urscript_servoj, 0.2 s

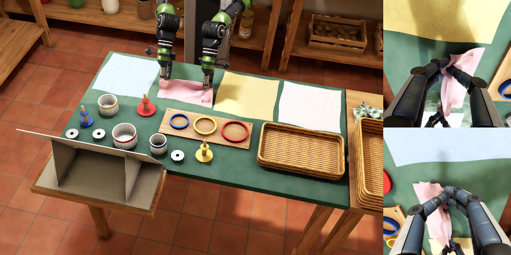R joints -26 -9 95 -22 -50 -146, 444 -82 49, 2 0 -100, -100 0 -2, 0, tips 0 -5 144, 12 3 146, -12 6 146. L joints -22 -9 95 -19 -49 -151, 451 103 49, 2 0 -100, 100 0 2, 0, tips 0 6 145, 12 -4 147, -12 -5 147. Torso joints 816. Base. Camera 1642 294 1187, -63 -13 -76, -23 97 1
servoj([-0.4477, -0.1495, 1.6553, -0.3801, -0.8790, -2.5426]) # right
rq_move(255) # right
set_thumb([0.000, -0.005, 0.144]) # right
set_index([0.012, 0.003, 0.146]) # right
set_middle([-0.012, 0.006, 0.146]) # right
servoj([-0.3778, -0.1579, 1.6616, -0.3259, -0.8485, -2.6271]) # left
rq_move(255) # left
set_thumb([0.000, 0.006, 0.145]) # left
set_index([0.012, -0.004, 0.147]) # left
set_middle([-0.012, -0.005, 0.147]) # left
set_torso([0.816])
set_base([0.000, 0.000, 0.0000])

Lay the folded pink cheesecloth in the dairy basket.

servoj([-0.4353, -0.1424, 1.7031, -0.3674, -0.9099, -2.5750]) # right
set_thumb([0.000, 0.025, 0.123]) # right
set_index([0.012, -0.024, 0.130]) # right
set_middle([-0.012, -0.019, 0.132]) # right
servoj([-0.3765, -0.1598, 1.7182, -0.3240, -0.8796, -2.6424]) # left
set_thumb([0.000, -0.026, 0.123]) # left
set_index([0.012, 0.024, 0.130]) # left
set_middle([-0.012, 0.022, 0.131]) # left
set_base([0.000, 0.000, -0.0004])
